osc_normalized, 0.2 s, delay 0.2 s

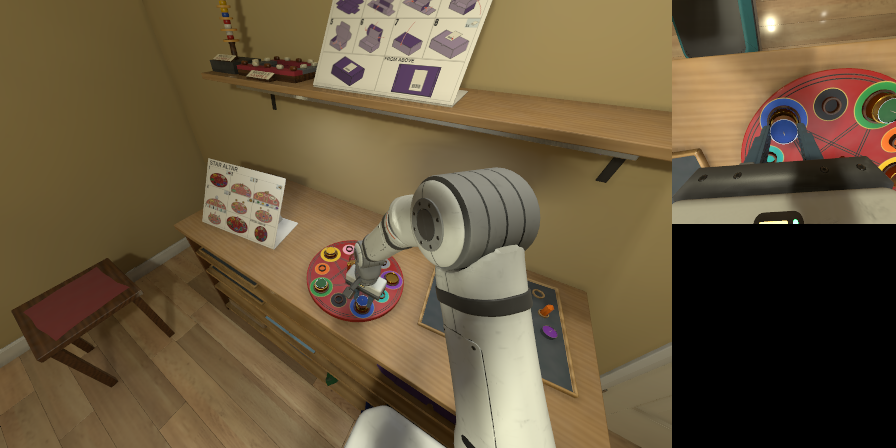R 392 355 61, 1 1 -100, 0 100 1, 37. Base. Camera -6 197 743, 63 42 -65, 55 -83 0

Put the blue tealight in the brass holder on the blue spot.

[-0.004, -0.002, -0.033, 0.000, 0.000, 0.000, 0.38, 0.000, 0.000, 0.000]
